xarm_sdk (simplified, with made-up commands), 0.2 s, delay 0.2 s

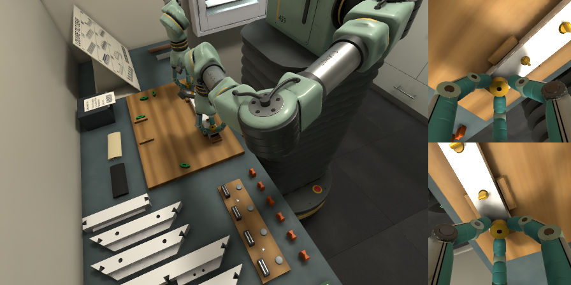R 391 -220 825, 0 1 -100, 57 -82 -1, 25, tips 0 -21 147, 18 10 147, -17 10 146. L 397 49 825, -2 -1 -100, -28 -96 1, 25, tips 0 21 147, 19 -10 147, -17 -9 147. Base. Camera 558 547 1368, -20 -61 -77, -91 40 -8
right.set_servo_cartesian([390.9, -220.3, 825.2, -179.2, -0.2, 34.7])
right.set_gripper_position(150)
right.move_thumb(0.0, -21.4, 146.8)
right.move_index(18.1, 10.0, 147.3)
right.move_middle(-16.9, 9.8, 146.2)
left.set_servo_cartesian([396.6, 48.8, 825.3, 179.2, 1.0, -16.1])
left.set_gripper_position(149)
left.move_thumb(0.0, 21.0, 146.6)
left.move_index(18.7, -10.0, 147.0)
left.move_middle(-16.7, -9.3, 146.9)
base.move(0.0, 0.0, 0.0)

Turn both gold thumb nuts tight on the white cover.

right.set_servo_cartesian([390.8, -219.7, 824.6, -179.2, -0.2, 34.7])
right.set_gripper_position(202)
right.move_thumb(0.0, -24.1, 146.9)
right.move_index(22.6, 13.0, 146.8)
right.move_middle(-21.5, 12.2, 146.3)
left.set_servo_cartesian([396.3, 49.0, 825.4, 179.2, 1.0, -16.1])
left.set_gripper_position(205)
left.move_thumb(0.0, 24.6, 146.6)
left.move_index(21.7, -12.2, 147.1)
left.move_middle(-22.3, -12.8, 147.0)
base.move(0.0, -0.1, 0.0)
